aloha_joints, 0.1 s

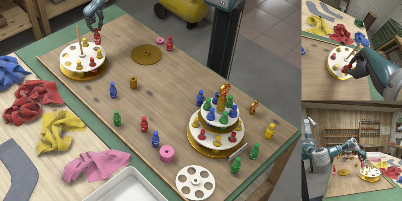R joints 78 68 -66 104 -121 79 -113, 588 -321 198, 8 16 -98, 88 -48 0, 6, tips 15 31 124, 16 59 126, 6 45 65, -10 42 59, -22 41 53. Torso joints 618. Base. Camera 1490 715 1193, -53 -42 -74, -62 78 0
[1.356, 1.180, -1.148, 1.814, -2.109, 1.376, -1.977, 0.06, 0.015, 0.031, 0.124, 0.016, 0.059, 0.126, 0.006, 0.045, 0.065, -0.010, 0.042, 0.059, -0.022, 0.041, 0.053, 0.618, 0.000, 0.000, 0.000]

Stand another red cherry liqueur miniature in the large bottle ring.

[1.299, 1.233, -1.160, 1.820, -2.130, 1.298, -1.980, 0.00, 0.015, 0.037, 0.123, 0.017, 0.052, 0.123, 0.006, 0.045, 0.065, -0.010, 0.041, 0.059, -0.021, 0.041, 0.053, 0.618, 0.000, 0.000, 0.000]
